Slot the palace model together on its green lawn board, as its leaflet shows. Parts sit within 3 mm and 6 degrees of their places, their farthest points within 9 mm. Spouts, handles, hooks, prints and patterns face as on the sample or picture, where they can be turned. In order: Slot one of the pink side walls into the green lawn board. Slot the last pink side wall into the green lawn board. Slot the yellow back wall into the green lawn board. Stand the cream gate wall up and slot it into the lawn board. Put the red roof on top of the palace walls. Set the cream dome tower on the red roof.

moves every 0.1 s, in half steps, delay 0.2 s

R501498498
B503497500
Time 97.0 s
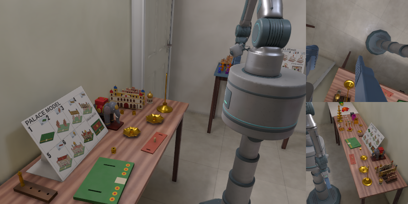C525 R645608623500600500480500402090e640459580

B510488500
B520476500
B529466501
B535459501
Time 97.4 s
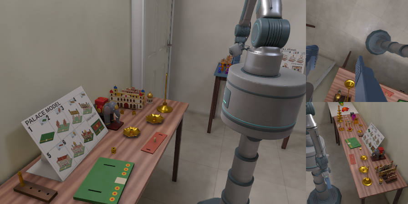C525 R644608626500600501480501402090e639459583

B538455501
B539454501
B536458501
B530465501
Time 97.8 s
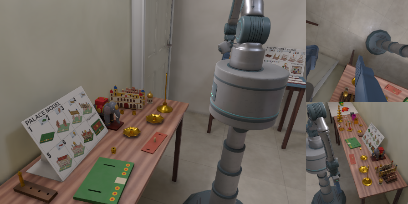C525 R632609647500600500480500402090e628459602

B521475500
B511486500
hold
R505496493
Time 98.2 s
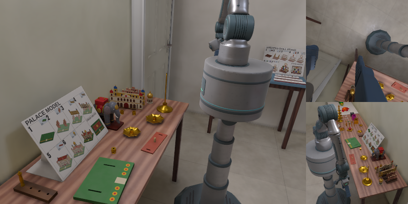C525 R623609662501600500480500402090e619459618

hold
hold
hold
hold
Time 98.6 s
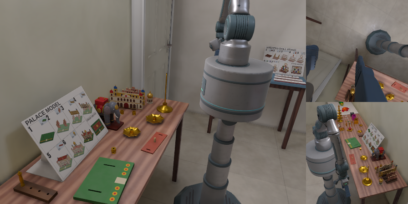C525 R623608662500600500480500402090e618459619

hold
R497496497500500500460
R473490499501500503460
R444482503501500504460
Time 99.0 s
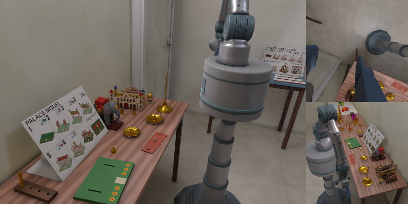C525 R623608662500600500480500402090e618459620

R416474503502500507460
R399470503501502509460
R390468502503502510469
R390468504503500510500
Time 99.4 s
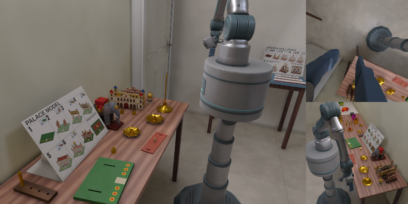C525 R610605663497600501480500402043e612457618

R390468504503500510500
R392468505502502511500
R392466503502502511500
R392468503502500511500
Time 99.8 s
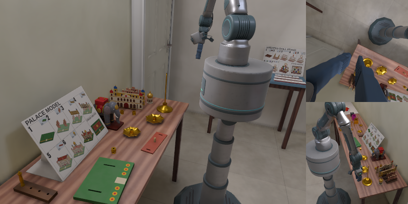C525 R586599664491600503479501402018e601454614

R390466504502500511500
R392466505502500511500
R392466505502502511500
R392468505502502511500
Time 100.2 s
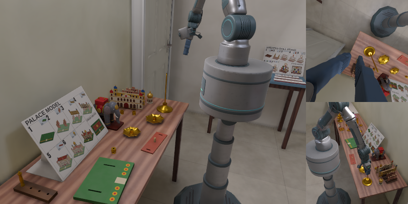C525 R563592666485599504478501402018e591452610

R390468504503500510500
R390468504503500510500
R392466503502500511500
R392466503502500511500
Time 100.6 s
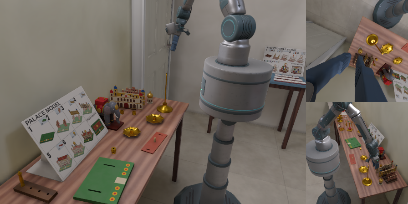C525 R540586667479598506478501403018e583452606

R392468505502500511500
R392470505502502511500
R392470505502502511500
R392470505503500510500
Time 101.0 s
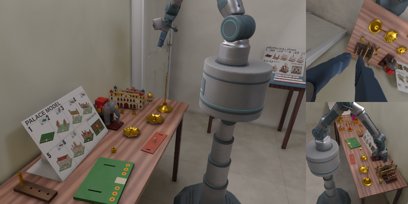C525 R516580668472596507477500403018e574454604

R392472505503500510500
R390472504502500511500
R394476504502502511500
R402482505503502510500
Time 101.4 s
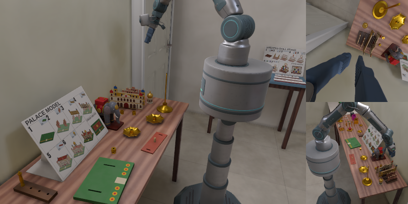C525 R493574670466594508476500403018e565458604

R427492501504500508500
R456500499
R483500500
R498498499501500503500
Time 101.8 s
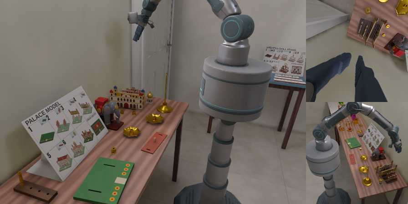C525 R474572671462592510476500403018e557464604

hold
hold
hold
R501498496
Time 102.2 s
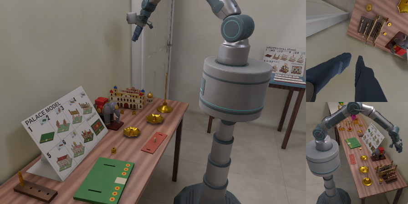C525 R473572671461591510476500403018e556466604

R502496494
R505496493
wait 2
R501496496
hold
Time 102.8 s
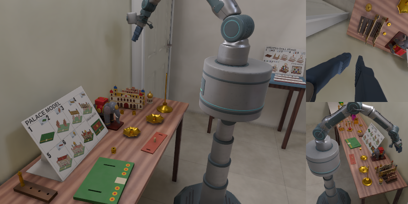C525 R473572670461591510476500403018e556465604

R501498496
R503502497e497512503
R503510497e497520503
R503518497e497528503
R501526498e497536503
R501534498e497544503
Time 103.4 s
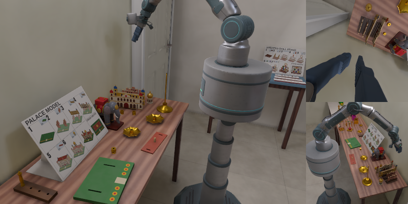C525 R473573670461591510476500403018e556466604

R501540496e497548503
R503546497e496550505
R503548497e493552506
R503546497e494550504
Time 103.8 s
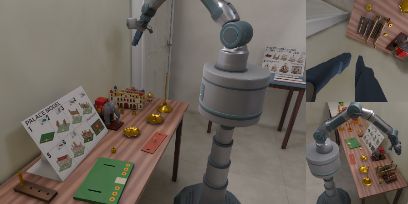C525 R473581671461591510476500403018e556474604

R501540496e497548503
R501536496e497548503
R501538496e497548503
R503540497e497548503
